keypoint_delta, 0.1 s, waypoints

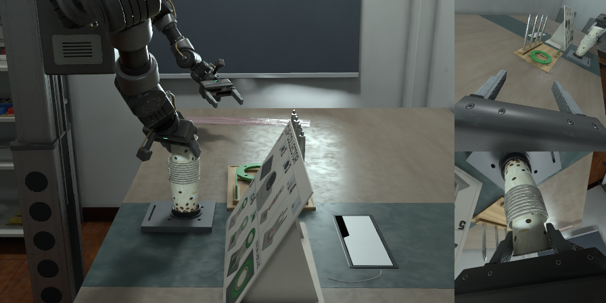R -110 438 1282, 25 70 67, -92 -5 39, 60. L -4 474 1882, 43 31 -85, -89 -2 -46, 88. Base. Camera 625, 0 33 94, 100 1 0

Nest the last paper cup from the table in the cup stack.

R500498500495501502504501498 L500499500495501498503500501 B500500500
